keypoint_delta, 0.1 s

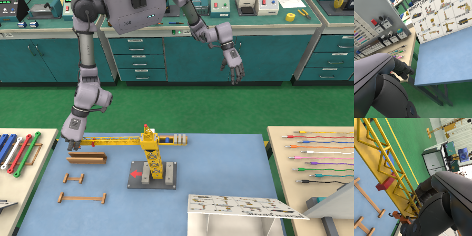R -450 749 474, -49 87 1, -1 1 -100, 34, tips 15 22 124, 23 71 125, 5 71 126, -12 43 55, -28 40 51. L 241 773 887, 0 100 0, -47 0 89, 96, tips 15 12 123, 26 -105 124, 5 -106 125, -16 -106 122, -40 -102 103. Base. Camera 1802, -3 79 62, 100 4 0

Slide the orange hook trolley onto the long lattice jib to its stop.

R506500500500500485500500515t501511498i500494499m500495499r500499501l500500500 L500500500t500500500m500500500 B500500500
